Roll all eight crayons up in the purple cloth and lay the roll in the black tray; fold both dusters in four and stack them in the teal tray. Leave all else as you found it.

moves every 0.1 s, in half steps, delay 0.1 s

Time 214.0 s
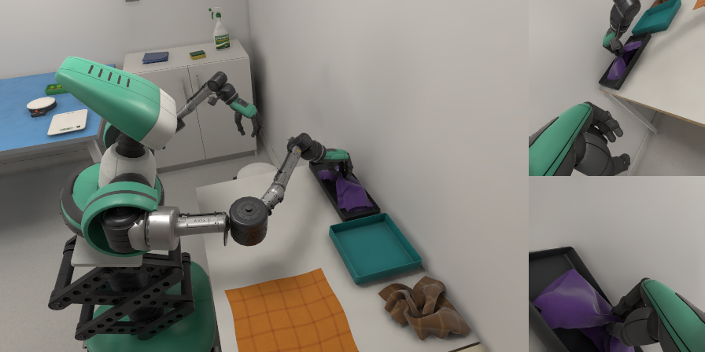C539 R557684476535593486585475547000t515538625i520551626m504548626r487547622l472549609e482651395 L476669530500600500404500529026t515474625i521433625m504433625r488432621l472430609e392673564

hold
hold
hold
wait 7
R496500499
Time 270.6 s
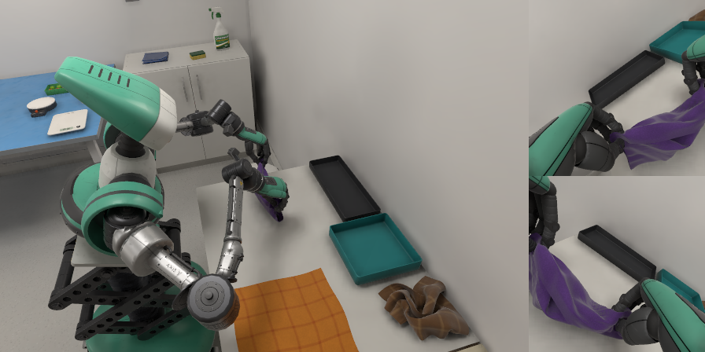C539 R497680441497599515594498534000t507551620i521549624m503562628r487549622l472550609e465656344 L486672483504599487401502485000t518451620i524439626m505446624r488447621l472446609e426669552

R494516499 L494516499
R496508499 L496510499
hold
hold
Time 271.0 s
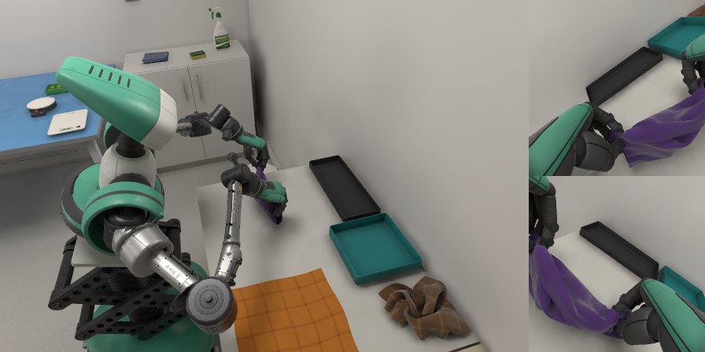C539 R496683441497599514594498534000t507551620i521549624m503562628r487549622l472550609e464657343 L485676483503599487401501485000t518451620i524439626m505446624r488447621l472446609e424671552

hold
hold
hold
hold
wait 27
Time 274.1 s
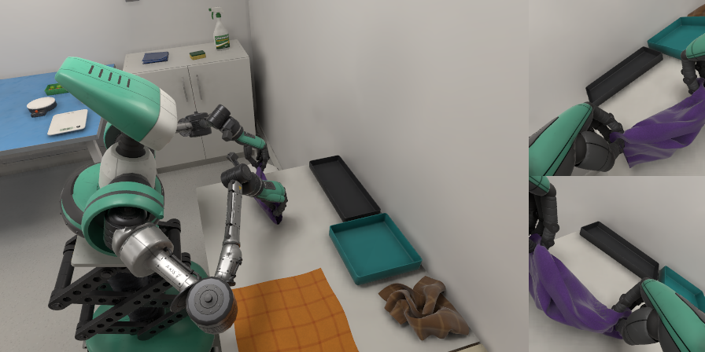C539 R496683441497599514594498534000t507551620i521549624m503562628r487549622l472550609e464657343 L485676483503599487401501485000t518451620i524439626m505446624r488447621l472446609e424671552

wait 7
R500506498 L503510505
R503512495 L506522508
R505516495 L508526510
R507516496 L510526511
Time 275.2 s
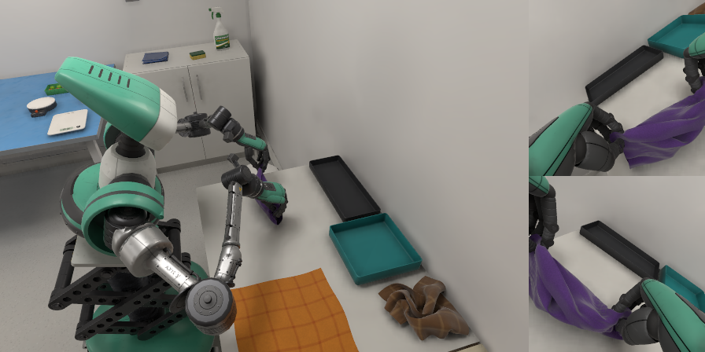C539 R496685441497599514594498534000t507551620i521549624m503562628r487549622l472550609e464658342 L485678484503599487401501485000t518451620i524439626m505446624r488447621l472446609e423672553

R505514495 L510524511
R505512495 L508524510
R505512495 L508522510500500498500
R505510495 L508518508
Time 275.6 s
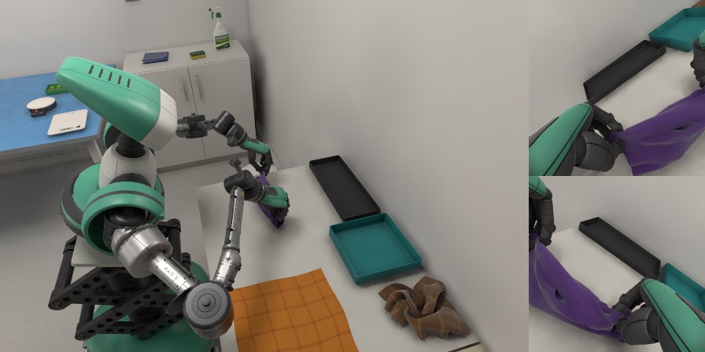C539 R497688440497599514594498534000t507550620i521549624m503562628r487549622l472550609e462659341 L488684486503599487401501485000t518451620i524439626m505446624r488447621l472446609e419674554

R505508495 L508516508
R505508495 L510514509
R505508495t509508498i499494498m501488495 L510514509i495522491
R505510495t510511496i499493497m501487494r500499500 L510516509
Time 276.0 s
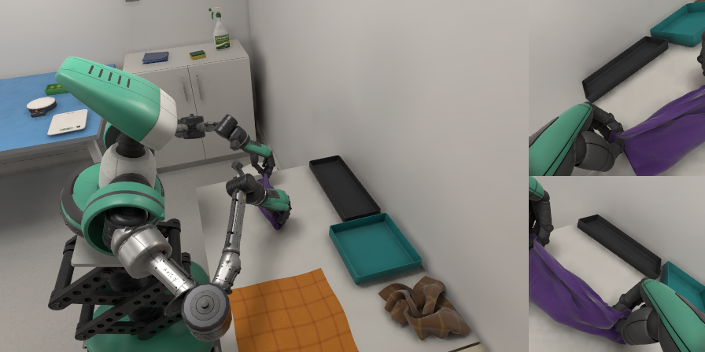C539 R499690439497599514594498534000t507550620i521549624m503561628r487549622l472550609e462659340 L490688488504599487401502486000t518451620i525439626m505446624r488447621l472446609e417675555

R505510495t510514493i498490495m501486493 L510516511
R505508495t510518491i498487494m501484493l500499500 L508514510
Rt511520489i498486493m502483492 L504508507
Rt512523487i498484492
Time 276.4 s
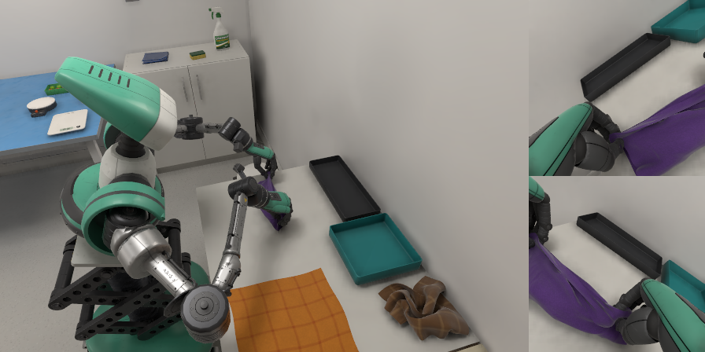C539 R500692439497599515594498534000t507551620i521550625m503561628r487548622l472550609e461660340 L492691489504599486401502486000t517451620i518438626m505446623r488447621l472446609e416676555

hold
hold
hold
Rm500482492
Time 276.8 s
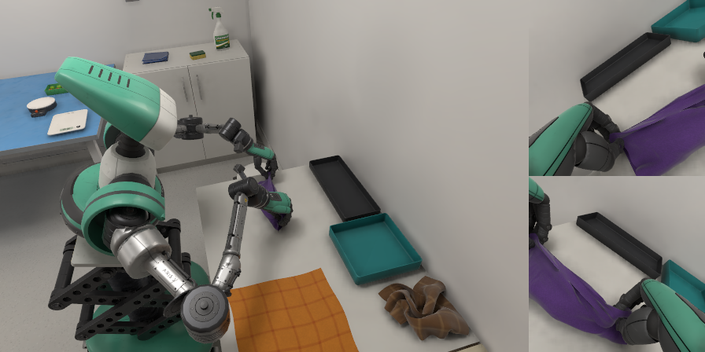C539 R500692438497599515594498534000t507551620i521550624m504562628r487548622l472549609e461660340 L492692489504599486401502486000t517451620i518438626m505446623r488447621l472446609e416676555

Rt511519490i499486494m500484493r500502500l500502500 Lt501482490i502522491m500503498r500499500l500499500
Rt510502498i500500498m501495495r500509500l499508501 Lt500499498i502510496m500494500r499491501l499491501
Rt509478504i500517501m502509497r499520501l499519501 Lt498520504i501494499m499484502r499482501l500487501
R501500496t509469505i500523501m501512497r500523501l499522500 Lt496529504i499488499m499480502r500485500l500482500
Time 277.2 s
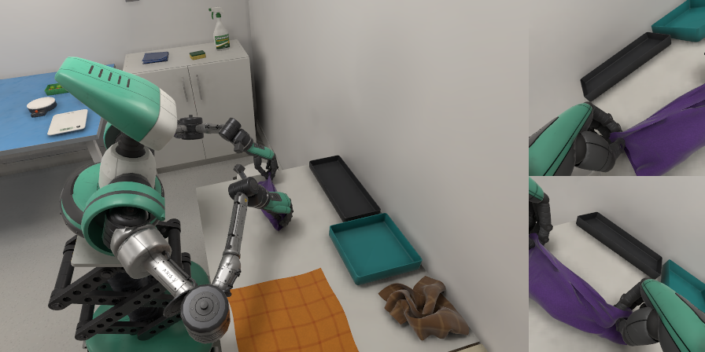C539 R500692438497599514594498534000t507550619i521551624m503562627r487553622l471555610e461660340 L492692489504599487401502486000t519453620i521439626m505444623r487442622l471441610e416676555

R500500498t508467505i500523501m500514499r501514499l501517499 Lt497530504i500484500m500485502r501490499
Rt502481501i500512500m500507500r501509499l502510499 Lt499515501i500491500r500493499l501491499
Rt501493500i500503500m500502500 Lt500504500i500498500m500498500r500495500
Rt499501500 Lt500499500
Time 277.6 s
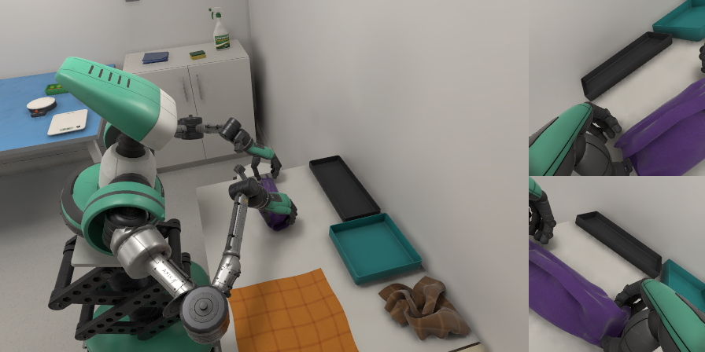C539 R500692438497599514594498534044t516517624i521576625m504575625r488573622l472576610e461660340 L492692490504599487401502485042t515482624i521425625m504426626r488427621l472425609e415676555

Ll500499500
hold
R500498500t500501500 L500498502
R500494498 L500494502
R501488496 L500490502
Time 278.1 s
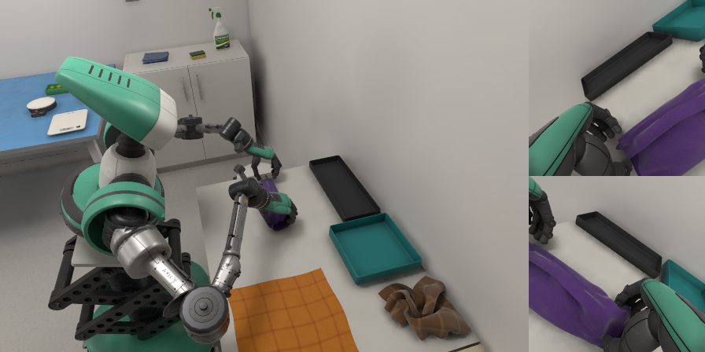C539 R500692438497599514594498534041t515519624i521575626m504575625r488575622l473576610e461660340 L492691490504599487401502485040t515481624i521426625m504426625r488425622l472423609e415676555

R501482496e501486496 L499482504
R499478494 L498476508
R500472492 L498472510
R502470490 L498470510
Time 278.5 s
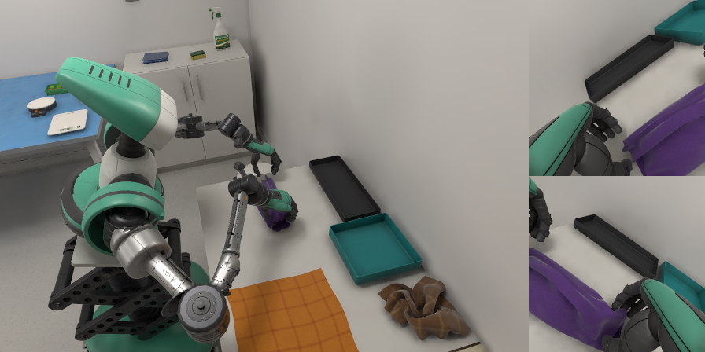C539 R500689437497599514594498534041t515519624i521575626m504575625r488575622l473576610e461657339 L492688491504599487401502485040t515481624i521426625m504426625r488425622l472423609e416675556

R503470486 L495470511
R504474482 L496472518
R506476477 L494476525
R507476471 L493478531
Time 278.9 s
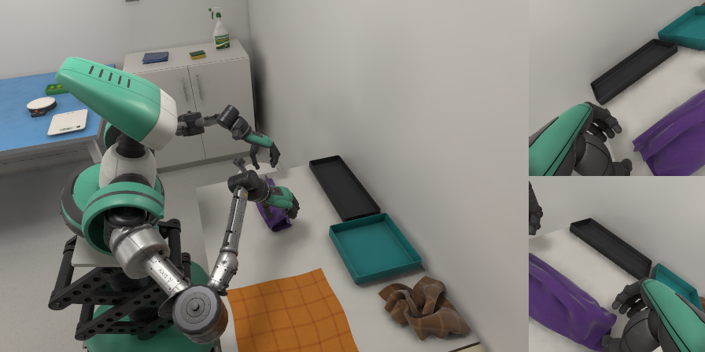C539 R501682433497599514594498534041t515519624i521575626m504575625r488575622l473576610e459655337 L491681494504599487401502485040t515481624i521426625m504426625r488425622l472423609e416672557

R508478465 L490480533e477480519
R509480463 L490480535
R509480463 L491480537
R507484471 L493484531
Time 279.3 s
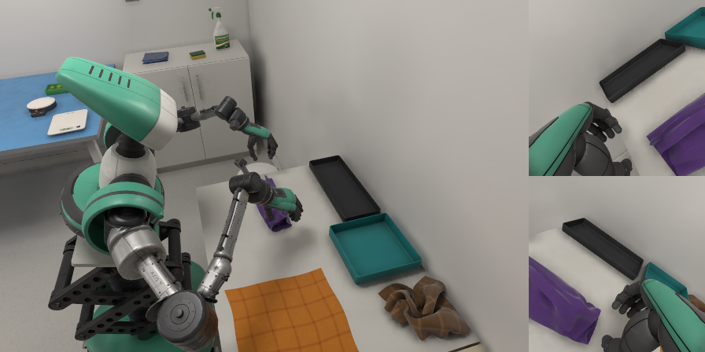C539 R503678426497599514594498534041t515519624i521575626m504575625r488575622l473576610e455652332 L489677502504599486401502485040t515481624i521426625m504426625r488425622l472423609e411668561

R502492484 L496492516
hold
R500500500
hold
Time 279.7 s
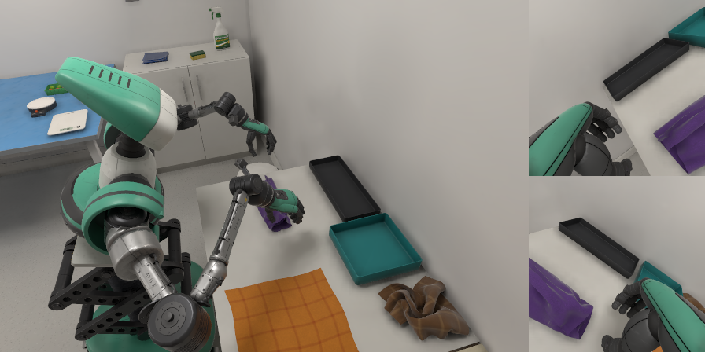C539 R503676423497599514594498534041t515519624i521575626m504575625r488575622l473576610e451651330 L489675505504599486401502485040t515481624i521426625m504426625r488425622l472423609e408667562

hold
hold
B491500500
B477500500
B465500500
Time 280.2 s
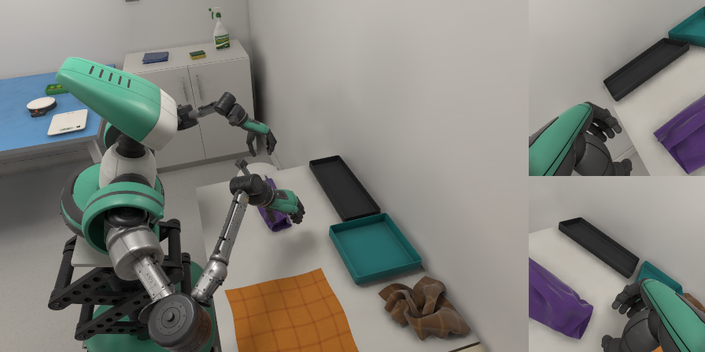C539 R503677423497599514594498534041t515519624i521575626m504575625r488575622l473576610e450651330 L488676505504599486401501485040t515481624i521426625m504426625r488425622l472423609e407667562

B462500500
B470500500
B485500500
hold
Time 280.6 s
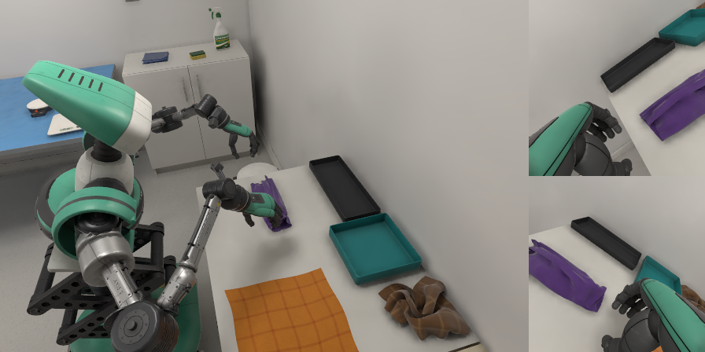C539 R487675419498599515594497534041t515519624i521575626m504575625r488575622l473576610e436651326 L472674501505599487401503485040t515481624i521426625m504426625r488425622l472423609e393667559

hold
hold
hold
hold
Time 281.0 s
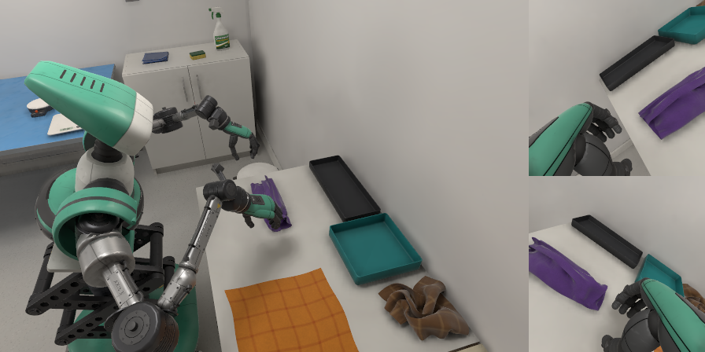C539 R488676419497599514594498534041t515519624i521575626m504575625r488575622l473576610e435651326 L473676501504599486401502485040t515481624i521426625m504426625r488425622l472423609e392667559

hold
hold
hold
hold
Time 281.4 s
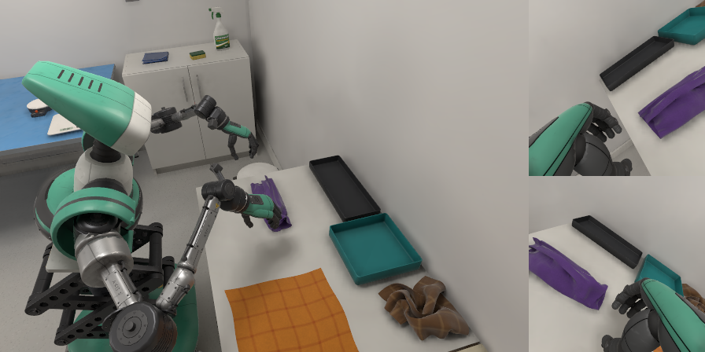C539 R487676419497599514594498534041t515519624i521575626m504575625r488575622l473576610e435651326 L472676501504599486401502485040t515481624i521426625m504426625r488425622l472423609e392667559

R502498492 L506500477504500491500t500498500i500502500m500502500r500502500l500503500
R506498483 L513500452508498481500t500492500i500507500m500508500r500505500l500505500
R509498478 L516500442511498480500t500497500i500501500m500501500r500505500l500505500
R509498478 L516500442511498480500t501486497i500506499m500503499r500505500l500505500
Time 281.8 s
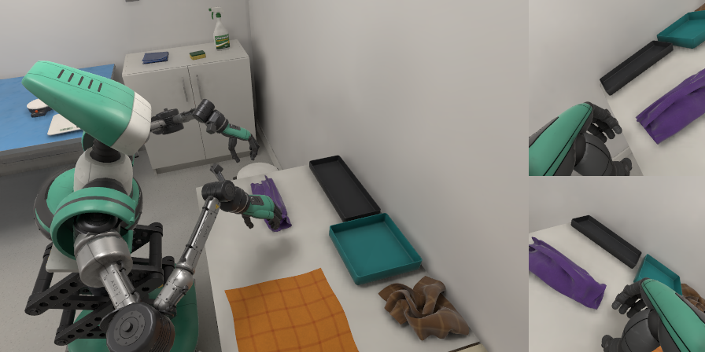C539 R488676417497599514594498534041t515519624i521575626m504575625r488575622l473576610e434650325 L474676496511599490402509485035t515478624i521428625m504428625r488428622l472426609e395669557

R507498481 L517502444509498480500t500498500i500503500m500504500l500504500
R507498481 L517502444509498478500t500498500m500504500r500504500l500504500
R507496481 L515502444511498478500t499501502i500503501m500504501r500503500
R507496481 L515502444511498480500t500495499i500503499m500501499
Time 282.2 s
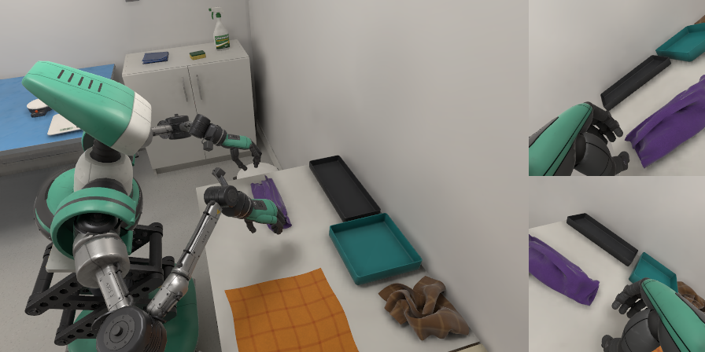C539 R490676413497599514594498534041t515519624i521575626m504575625r488575622l473576610e431649323 L478676484526597498404525485024t515472624i521433625m504433625r488433622l472431609e405672550

R505498489 L516504448509498480500t502481494i500510497m500505498
L517506453508500481500t500497499i500502500m500501500
L517510461505500487500t500492498i500505499m500503500
L518512469t499511503i500496501m500499501e522502478
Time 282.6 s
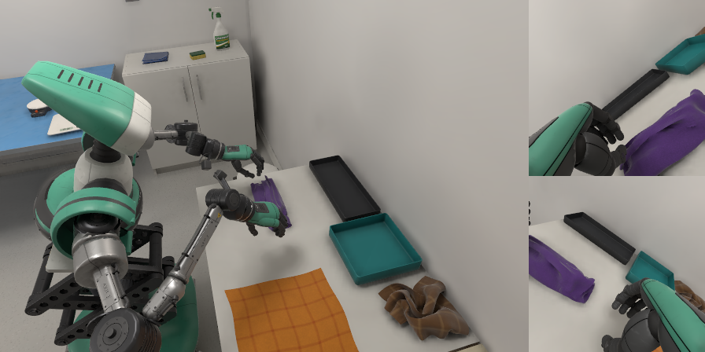C539 R491675410497599514594498534041t515519624i521575626m504575625r488575622l473576610e429649322 L483677473540592506409540487007t516460621i521440624m504437624r488435622l472433609e413675542

L518514476500500500500i500497501
L520514478
L519516482
L516516485
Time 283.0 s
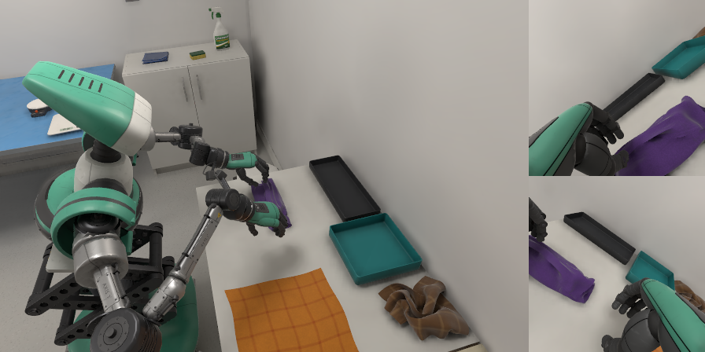C539 R491675410497599514594498534041t515519624i521575626m504575625r488575622l473576610e429649322 L486679468542591507410542487018t515469624i521437625m504436625r488435622l472433609e417676537

L511514490
L508512494
L505510497
L502510500
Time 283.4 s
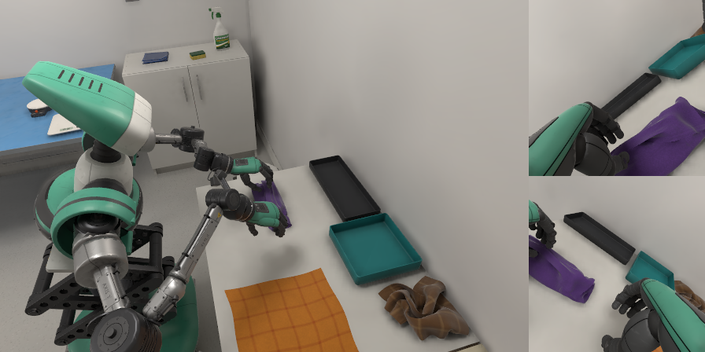C539 R491675410497599514594498534041t515519624i521575626m504575625r488575622l473576610e429649322 L490683465542591506410542487020t515471624i521436625m504436625r488435622l472433609e418677535

L502512500
L502512500
hold
hold
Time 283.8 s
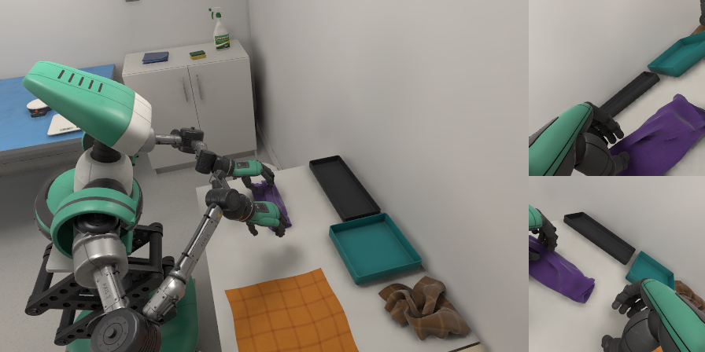C539 R491675410497599514594498534041t515519624i521575626m504575625r488575622l473576610e429649322 L491686465542591506410542487020t515471624i521436625m504436625r488435622l472433609e417678535

hold
L501500506
L501500515
L500502516
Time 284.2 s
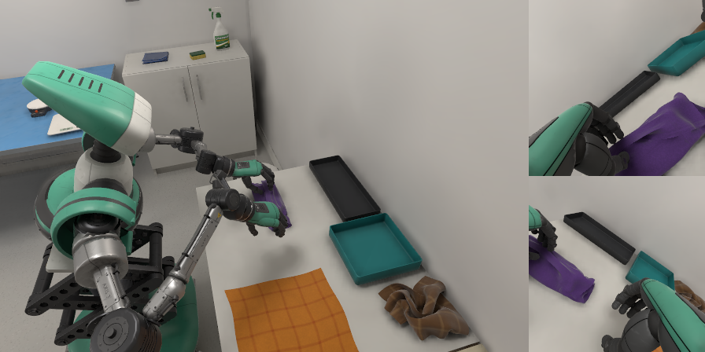C539 R491675410497599514594498534041t515519624i521575626m504575625r488575622l473576610e429649322 L491686466542591506410542487020t515471624i521436625m504436625r488435622l472433609e417678535

L501502515t500498500i500503500m500502500r500503500l500503500
L504502509i500502500m501500500
L505502503t501490498i500505499m500502500r500506500l500506500
L506502501t500497500i500504500m500504500r500504500
